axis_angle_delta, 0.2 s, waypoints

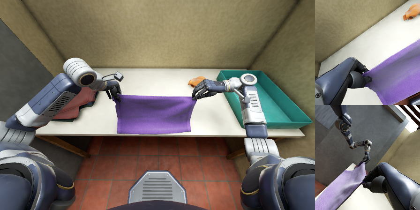R 482 -198 206, -4 67 -74, -3 74 67, 0, tips 14 43 125, 22 52 126, 5 51 126, -13 47 122, -28 49 109. L 474 201 202, -15 -10 -98, -99 0 15, 0, tips 17 -45 124, 22 -55 127, 2 -48 125, -13 -47 121, -27 -49 109. Base. Head 0 52. Camera 109 0 620, 62 0 -79, 0 -100 0

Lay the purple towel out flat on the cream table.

right position: 1.4 0.0 -1.4; rotation: 0.01 0.06 -1.00 1.0; thumb: 0.7 4.1 -2.3; index: -0.4 -2.4 -1.2; middle: 0.0 -1.3 -0.7; little: 0.0 0.0 0.0
left position: 1.5 0.0 -1.4; rotation: 0.43 0.90 0.00 1.2; thumb: 0.4 -3.7 -2.3; index: -0.4 2.7 -1.3; middle: 0.3 1.0 -0.6; little: 0.0 0.0 0.0
base: 0.0 0.0 0.0
